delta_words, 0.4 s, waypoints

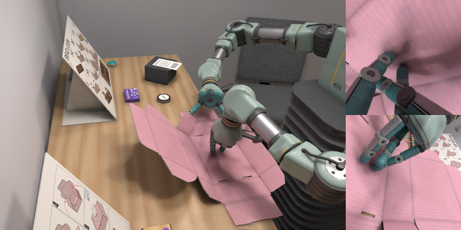R 153 585 830, -5 18 -98, -86 -50 -5, 142, tips 0 -104 131, 89 51 134, -91 53 132. L 177 652 743, -7 96 25, 19 26 -95, 32, tips 0 -34 130, 16 -14 156, -14 -10 156. Base. Camera 675, 2 57 82, 100 -4 0

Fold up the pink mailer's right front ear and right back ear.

R right 17 down 6 near 36 ccw 11 tipleft 5t500494496i506504494m495503496 L right 2 down 15 tipnear 1 tipright 1 close 20t500500500i498499500m511509496
